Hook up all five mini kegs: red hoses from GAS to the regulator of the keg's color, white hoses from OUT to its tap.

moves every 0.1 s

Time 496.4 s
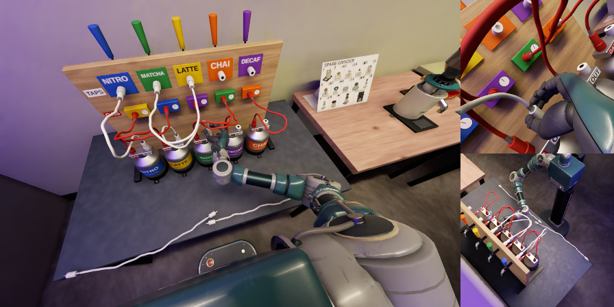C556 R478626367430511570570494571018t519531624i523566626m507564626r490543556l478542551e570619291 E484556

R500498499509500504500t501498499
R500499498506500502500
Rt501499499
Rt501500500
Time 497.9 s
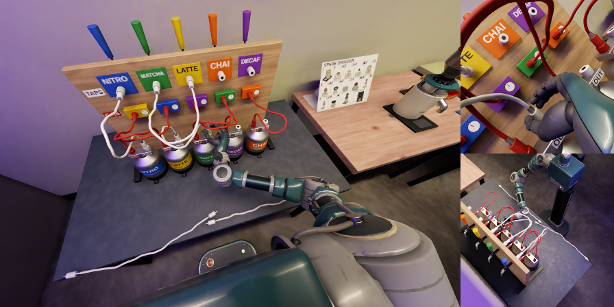C556 R478625366430500571570486570021t519530623i523565626m507565626r490542558l478541552e569620289 E484556

Rt496507501m499493499
Rt499503501i500496501m499495500r500500503
Rt500497500i500496501m499500500
Rt501508498i499498499m500495498
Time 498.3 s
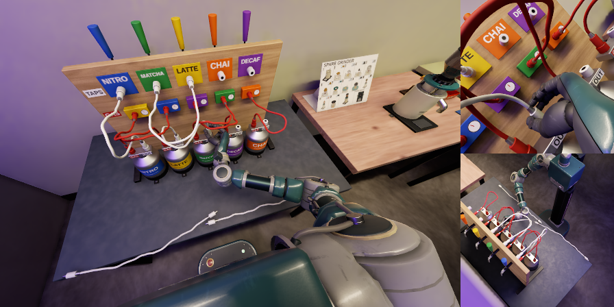C556 R478625366430500571570486570014t515530625i524559626m506560626r490540566l479539560e569620289 E484556

Rt502523492i498492496m500489495r500500497l500501498
Rt504534485i497488494m499484492l501500497
Rt503531486r500500497l501500497
Rm499484492r500500497l501500497
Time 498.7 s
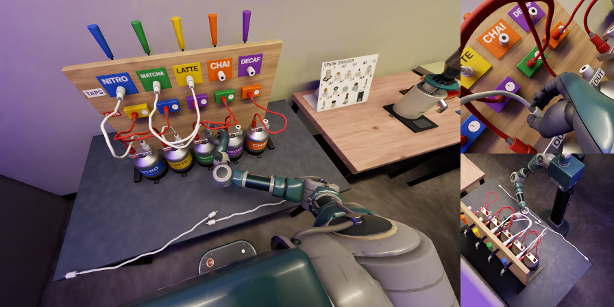C556 R478625366430500571570486570009t516534624i522558624m506560625r490540563l479539557e569620289 E484556

Ri499487495r500500497
Rt503529487r500500497l500500498
Rt503528488i499488495m498484493r500500497l500500498
Rt502527489i498489496m498485493l500501498
